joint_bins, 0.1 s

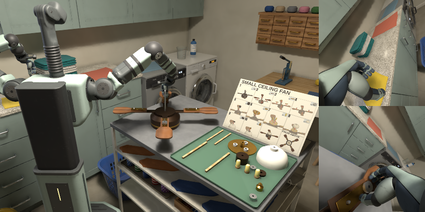R joints 157 48 -28 92 -11 -27 -65, 469 -499 117, 0 -1 -100, 95 32 0, 44, tips 13 11 104, 18 67 105, 4 68 105, -11 68 102. L joints 170 62 44 123 79 -9 -28, 426 330 282, 0 0 -100, -99 -17 0, 48, tips 13 -9 104, 17 -70 106, 4 -70 105, -10 -71 103. Torso joints 727. Base. Camera -998 -496 712, 91 2 -42, 2 -100 -1

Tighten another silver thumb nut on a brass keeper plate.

110 132 139 104 113 94 108 139 128 128 128 128 128 128 128 128 128 128 128 128 128 128 128 128 128 128 128 152 128 128 128 128 128 128 128 128 128 128 128 128 128 128 128 128
